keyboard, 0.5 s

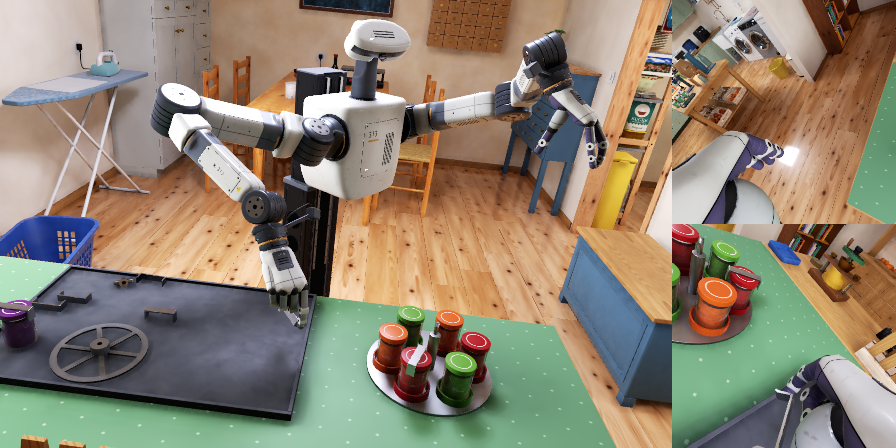R -35 594 851, 7 100 5, 46 1 -89, 40, tips 16 10 125, 16 84 125, 6 45 63, -10 42 56, -22 41 51. L 522 270 1041, 0 100 0, -75 0 66, 96, tips 15 12 123, 21 -106 124, 4 -106 125, -13 -107 122, -28 -104 102. Base. Camera 684, 4 42 91, 100 -9 0

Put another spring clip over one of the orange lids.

R> d114 r33 w12 k10 q9 j15 x15
